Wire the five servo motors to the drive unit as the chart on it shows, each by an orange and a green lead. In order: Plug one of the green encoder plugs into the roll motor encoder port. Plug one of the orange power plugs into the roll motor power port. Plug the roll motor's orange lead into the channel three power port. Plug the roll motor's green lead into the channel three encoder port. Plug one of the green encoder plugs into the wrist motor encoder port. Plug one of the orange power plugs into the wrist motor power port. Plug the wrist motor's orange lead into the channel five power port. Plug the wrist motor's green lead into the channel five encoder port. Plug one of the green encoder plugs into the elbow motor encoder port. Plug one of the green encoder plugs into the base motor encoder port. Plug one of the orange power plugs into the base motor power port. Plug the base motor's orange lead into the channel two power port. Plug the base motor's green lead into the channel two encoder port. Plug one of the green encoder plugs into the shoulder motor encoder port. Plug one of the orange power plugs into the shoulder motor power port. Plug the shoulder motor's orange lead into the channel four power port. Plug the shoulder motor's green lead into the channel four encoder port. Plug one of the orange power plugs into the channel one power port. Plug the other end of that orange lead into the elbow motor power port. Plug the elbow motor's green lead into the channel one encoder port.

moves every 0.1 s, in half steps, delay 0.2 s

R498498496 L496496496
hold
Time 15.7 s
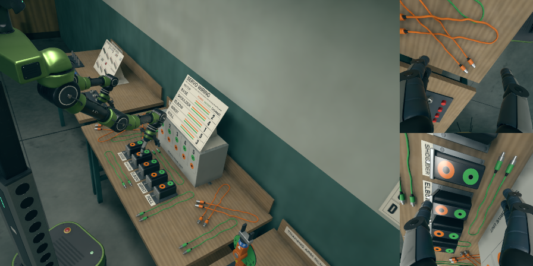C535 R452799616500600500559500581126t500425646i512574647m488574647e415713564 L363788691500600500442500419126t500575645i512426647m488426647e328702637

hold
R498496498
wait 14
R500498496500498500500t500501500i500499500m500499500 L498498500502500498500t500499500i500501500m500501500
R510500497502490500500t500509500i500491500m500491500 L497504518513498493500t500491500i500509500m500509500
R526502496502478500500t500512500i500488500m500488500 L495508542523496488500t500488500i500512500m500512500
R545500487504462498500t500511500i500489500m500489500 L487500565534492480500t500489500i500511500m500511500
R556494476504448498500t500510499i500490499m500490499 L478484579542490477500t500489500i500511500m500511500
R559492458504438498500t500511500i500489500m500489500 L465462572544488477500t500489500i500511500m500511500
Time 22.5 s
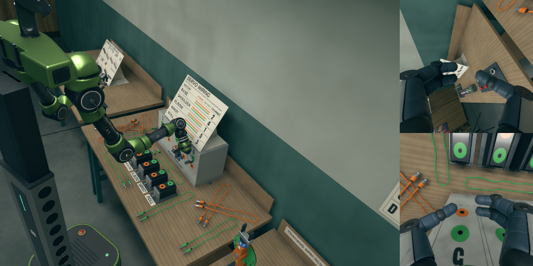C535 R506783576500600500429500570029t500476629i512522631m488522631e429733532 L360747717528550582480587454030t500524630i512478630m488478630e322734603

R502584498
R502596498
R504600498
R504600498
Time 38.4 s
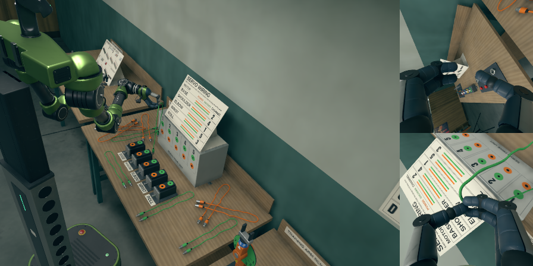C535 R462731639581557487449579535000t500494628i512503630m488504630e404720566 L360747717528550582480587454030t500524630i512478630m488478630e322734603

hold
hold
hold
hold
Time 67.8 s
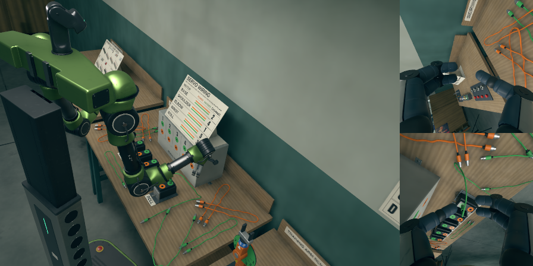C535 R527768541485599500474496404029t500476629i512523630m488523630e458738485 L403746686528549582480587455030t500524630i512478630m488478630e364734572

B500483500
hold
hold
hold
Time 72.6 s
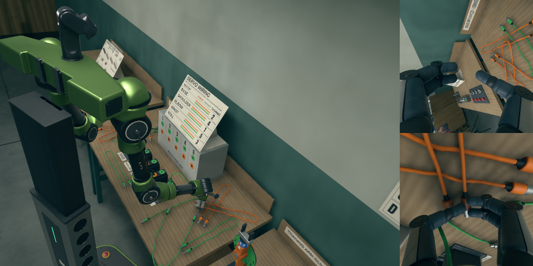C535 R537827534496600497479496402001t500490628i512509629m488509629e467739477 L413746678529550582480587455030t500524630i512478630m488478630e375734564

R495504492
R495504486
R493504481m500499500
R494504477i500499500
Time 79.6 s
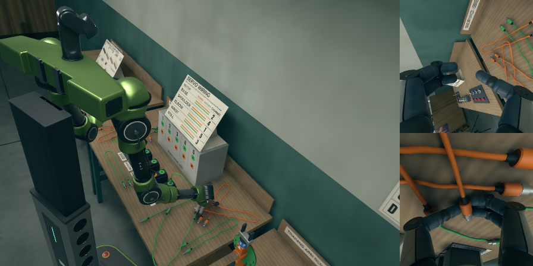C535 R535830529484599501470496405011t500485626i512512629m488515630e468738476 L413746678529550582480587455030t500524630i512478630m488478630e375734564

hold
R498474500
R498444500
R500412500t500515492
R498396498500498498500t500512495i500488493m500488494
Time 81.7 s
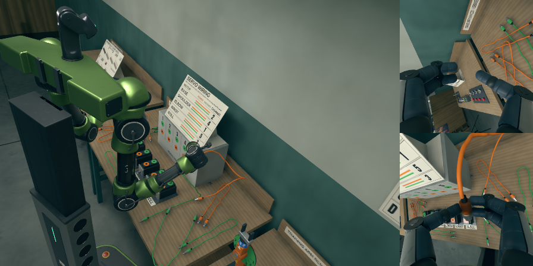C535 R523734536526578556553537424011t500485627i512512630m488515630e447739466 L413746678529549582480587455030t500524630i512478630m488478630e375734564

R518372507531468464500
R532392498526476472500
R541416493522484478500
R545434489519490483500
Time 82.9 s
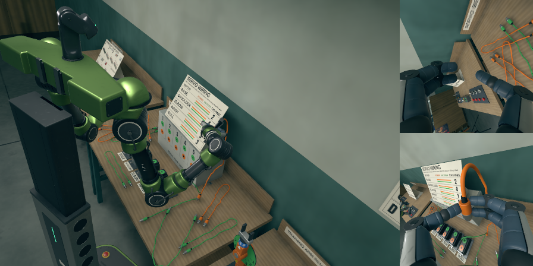C535 R540692537526538589587530461011t500485627i512512630m488515630e480736472 L413746678529550582480587455030t500524630i512478630m488478630e375734564

R563516485512504501500
R561524484512504501500
R555534484512502503500
R549544486510502503500
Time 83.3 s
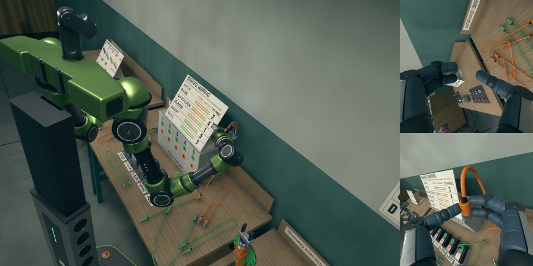C535 R552692535527532591586534462011t500485627i512512630m488515630e485734471 L413746678529550582480587455030t500524630i512478630m488478630e375734564

R535554487510500503500
R519566489508498501500
R496582494508496499500
R476598498508496497500t500513494i500486490m500486492
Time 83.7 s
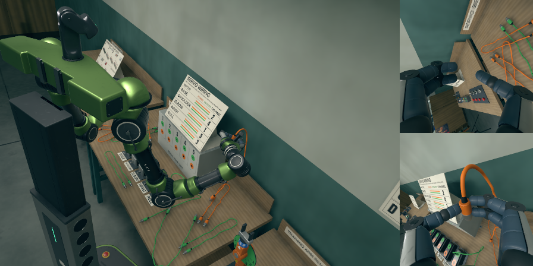C535 R562700532527526593585538464011t500485627i512512630m488515630e486734470 L414746678529550582480587455030t500524630i512478630m488478630e375734564

R450612502508494495500t500510496i500488492m500489494
R427620507507492490500
R405618511505490488500
R393614516503490486500t500513493
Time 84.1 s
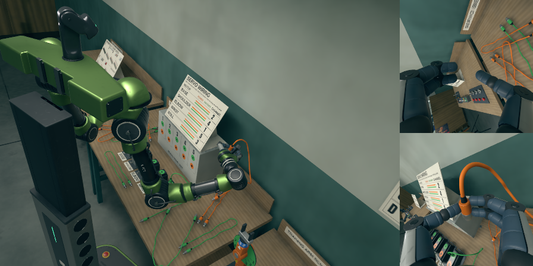C535 R559716532525521594587539468012t500484628i512512629m488514630e478737470 L414746678529550582480587455030t500524630i512478630m488478630e375734564

R384606520503490486500
R380600523501488484500t500516491i500487492m500487494
R378596527501486484500t500513493i500489493m500490495
R377594531499484484500t500515491i500488492m500488494
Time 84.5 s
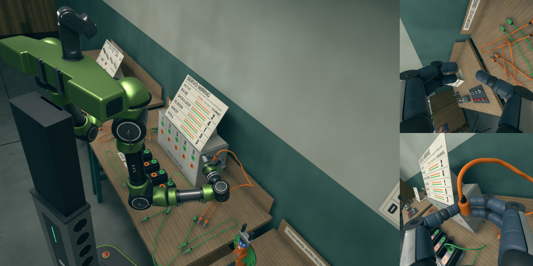C535 R542736535521516596591533474012t500483629i512512629m488514629e460740469 L413746678529550582480587455030t500524630i512478630m488478630e375734564

R377592533497482486500t500517490i500486492m500487493
R377590531495480486500t500518488i500485491m500485492
R374588523495478486500
R373586515495476486500
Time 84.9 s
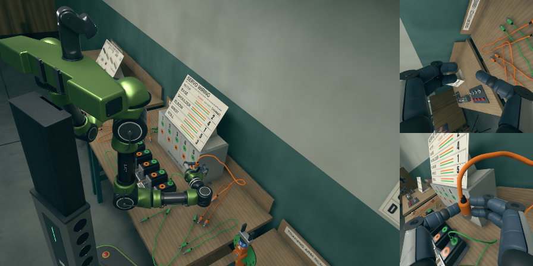C535 R521753540515514598596524482012t500484629i512512629m488514629e445739467 L413746678529550582480587455030t500524630i512478630m488478630e375734564

R369584505493474485500
R372582497493474483500
R388582492495476486500
R414584492497482490500
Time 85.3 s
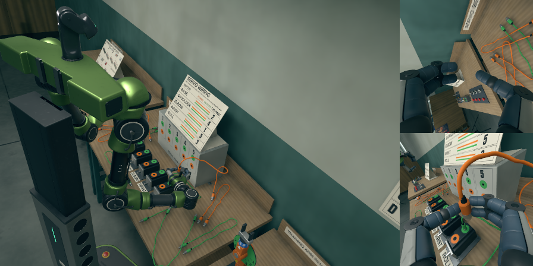C535 R499768544503517599599515495012t500484628i512512629m488514629e435738463 L413746678529550582480587455030t500524630i512478630m488478630e375734564

R448588496
R476590504498494498500
R491588515
R496584528
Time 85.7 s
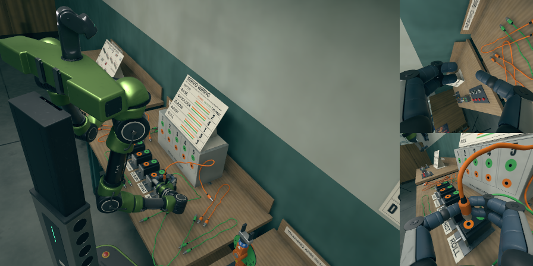C535 R482783543493519598600508505012t500484628i512512629m488514629e432737460 L413746678529550582480587455030t500524630i512478630m488478630e375734564

R497564544
R496542552
R495522540
hold
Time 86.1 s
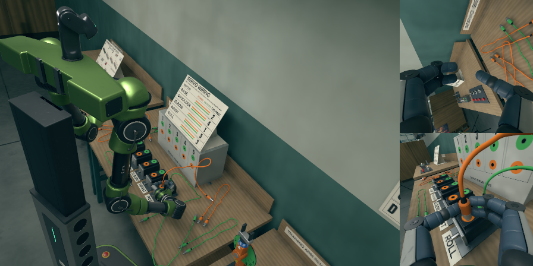C535 R481797548492519598599508507012t500484628i512512629m488514629e440739462 L413746678529550582480587455030t500524630i512478630m488478630e375734564

hold
Rt500515491i500487493m500488494
Rt500512493i500489494m500490495
hold
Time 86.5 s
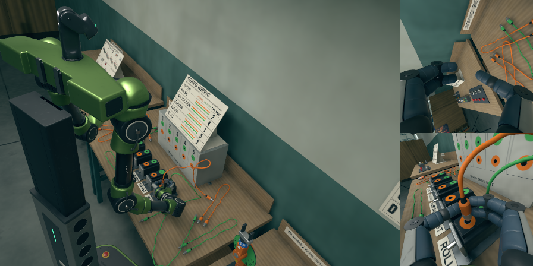C535 R481800553492519598599508507012t500484628i512512629m488514629e444739463 L413746678529550582480587455030t500524630i512478630m488478630e375734564

hold
hold
hold
hold
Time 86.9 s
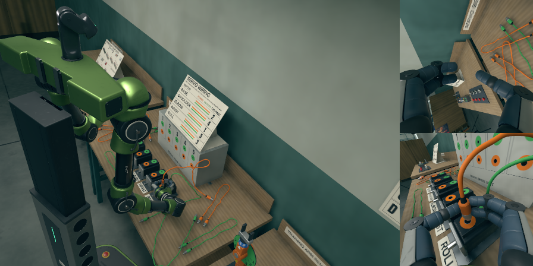C535 R481800553492519598599508507012t500484628i512512629m488514629e444739463 L413746678529550582480587455030t500524630i512478630m488478630e375734564

hold
R496502500498500502500
R494506500496500504500
R494510500
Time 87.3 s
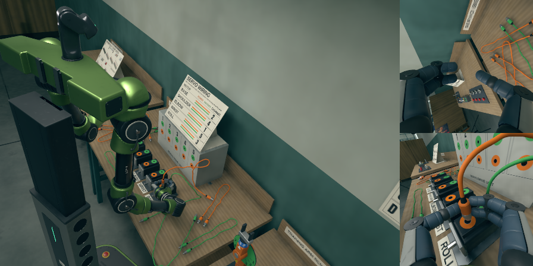C535 R481800553492519598599508507012t500484628i512512629m488514629e444739463 L413746678529550582480587455030t500524630i512478630m488478630e375734564

R496512498
R500510500
R500508502
R500506502
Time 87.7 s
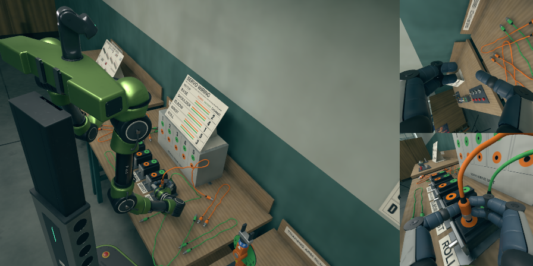C535 R480802553492521597599509506012t500484628i512512629m488514629e444739463 L413746678529550582480587455030t500524630i512478630m488478630e375734564

R500506500
R500506498
R500504498
Rt500513492i500490495m500490496
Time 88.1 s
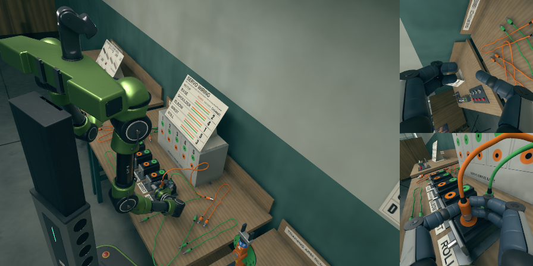C535 R480803553492521597599509506012t500484628i512512629m488514629e445739463 L413746678529550582480587455030t500524630i512478630m488478630e375734564

R498502498
hold
Rt500514491i500489494m500489495
Rt500516489i500487493m500488494
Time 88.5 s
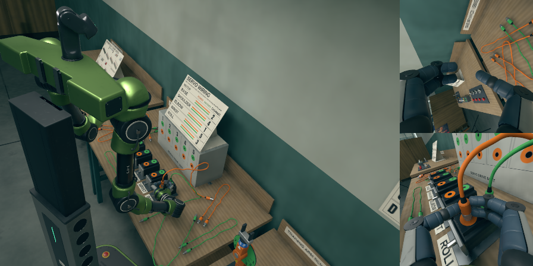C535 R480804553492521597599509506012t500484628i512512629m488514630e446739464 L413746678529550582480587455030t500524630i512478630m488478630e375734564

Rt500518488i500486492m500486493
Rt500519487i500485491m500485492
hold
R500506498
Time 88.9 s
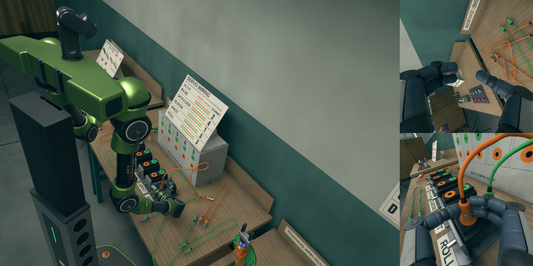C535 R480804553492521597599509506012t500484628i512512629m488514630e446739464 L413746678529550582480587455030t500524630i512478630m488478630e375734564

R500512498
R500518498
R498520498
R498520498
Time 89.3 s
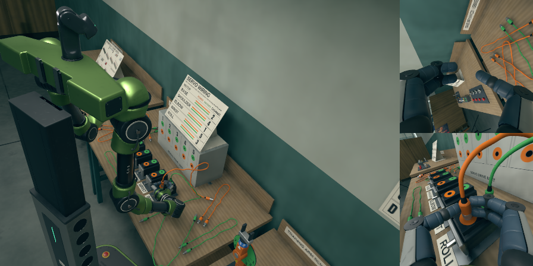C535 R480805553492521597599509506011t500485628i512512629m488514630e446739464 L413746678529550582480587455030t500524630i512478630m488478630e375734564

hold
R498506498i500486492
R498500498
R498496498
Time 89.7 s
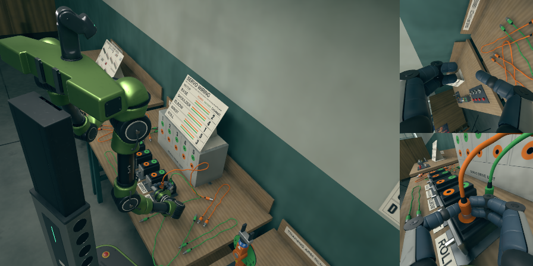C535 R480806553492521597599509506011t500484628i512512629m488514629e448739465 L413746678529549582480587455030t500524630i512478630m488478630e375734564

R498490498
hold
hold
hold
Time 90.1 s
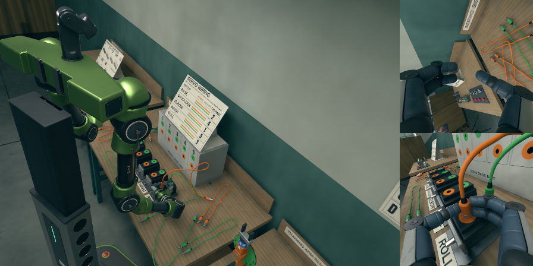C535 R480806553492522597599509506011t500485628i512512629m488514630e447740464 L413747678529550582480587455030t500524630i512478630m488478630e375734564

hold
hold
hold
hold
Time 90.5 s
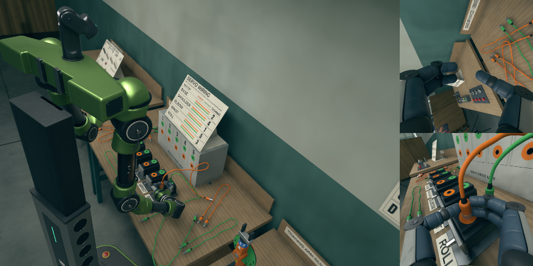C535 R480806553492521597599509506011t500485628i512512629m488514630e447739464 L413746678529550582480587455030t500524630i512478630m488478630e375734564

hold
hold
hold
hold
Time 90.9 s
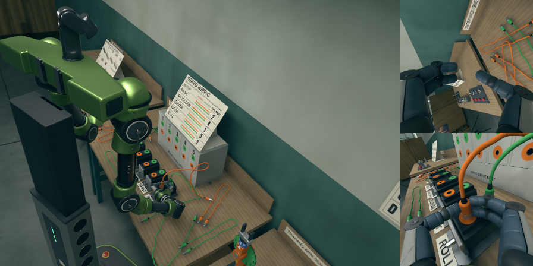C535 R480806554492521597599509506011t500485628i512512629m488514630e447739464 L413746678529550582480587455030t500524630i512478630m488478630e375734564

hold
hold
hold
R500498498t500511494i500491496m500491496 L516502477502512506500t500499500i500501500m500501500
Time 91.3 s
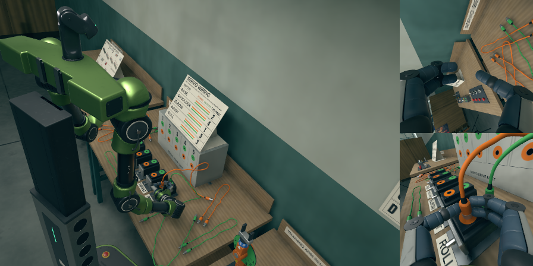C535 R480806554492521597599509506011t500485628i512512629m488514630e447739464 L413746678529550582480587455030t500524630i512478630m488478630e375734564

Rt500501500i500499500m500499500 L538506453505526512500
R500500498t500499500i500501500m500501500 L564512424509542521500
R499498492t500498500i500502500m500502500 L581516404510552527500
R500490472t500497499i500503499m500503500 L596518389512560531500
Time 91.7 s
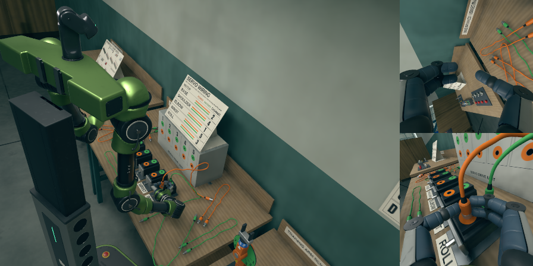C535 R480805554492521597599509507013t500483628i512513630m488515630e447739464 L417747674534550580472586458028t500523630i512478630m488478630e375735562

R502478450t500494500i500508500m500507500 L601518381512564533500
R504454446t500494500i500509500 L603518379512568533500
R503430456t500496501i500507501 L603518377512568533500
R500410470 L601518377514570531500
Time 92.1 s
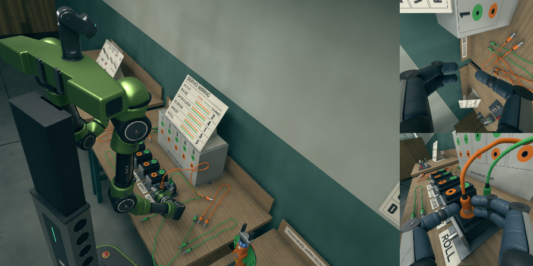C535 R480803548492521597599509506023t500479628i512518630m488520630e444739463 L435751655551553568445581479028t500523630i512478630m488478630e375737552

R499398480 L601518375514570531500
R499392486 L601518375514570531500
R503394490 L599518375514570533500
R524404504498500494500 L599518375514570531500
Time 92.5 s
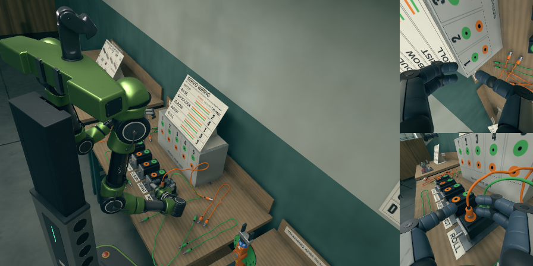C535 R481788543492522597599509506030t500476629i512523630m488523630e434737460 L453754633564560548428568512028t500523630i512478630m488478630e375739545

R553420522497502486500 L600516373514568531500
R590438537494508473500 L600516371514568531500
R616452539491512461500 L598514371516570531500
R628458505484520449500 L598514371516570531500
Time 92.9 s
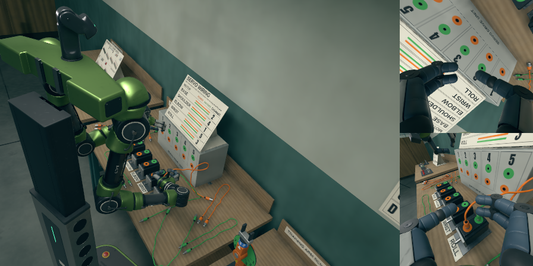C535 R486772545494524597600504505030t500476629i512523630m488523630e430736459 L471758611567569526428551547028t500523630i512478630m488478630e378738543

R625458465480526440500 L596514369516570529500
R618458426476530438500 L592512364516570529500
R609458406474532438500 L590512364516570529500
R610456400472532440500 L590510364516570529500
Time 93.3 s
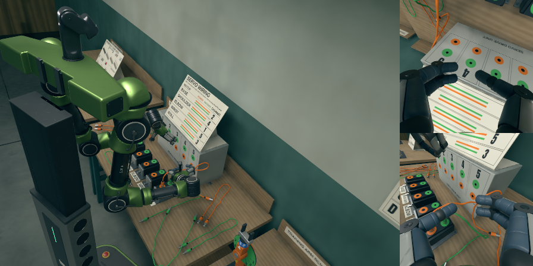C535 R509765545513532594597474495030t500476629i512523630m488523630e437738462 L488761589559580507447533578028t500523630i512478630m488478630e386737543

R609454402470532442500 L590510362516570529500
R609452402468534442500 L588510362518570529500
R606452399466534441500 L588510362518568529500
R598448395466536443500 L582508366518566527500
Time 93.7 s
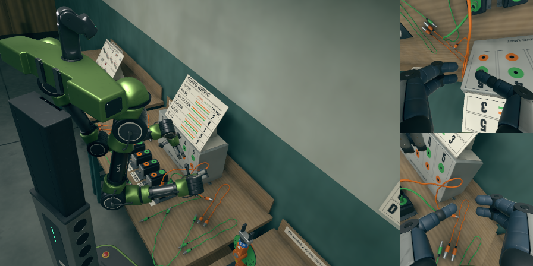C535 R529758528542536583579441486030t500476629i512523630m488523630e435738465 L504763565543590493479517596028t500523630i512478630m488478630e399733540

R592444390466536443500 L576506371516562525500
R588442388464536443500 L560502390513554521500
R584440388464534443500 L546500415509542515500
R578440391464534447500 L526500450505526508500
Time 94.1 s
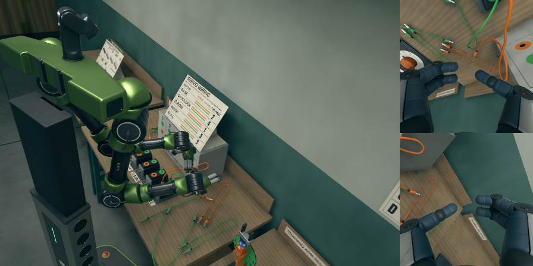C535 R548749510569532565552415487030t500476629i512523630m488523630e434738468 L519765542524597490516506599028t500523630i512478630m488478630e415725533

R570444399468532450500
R556452414471528458500
R541462433478522468500
R523476458485514481500
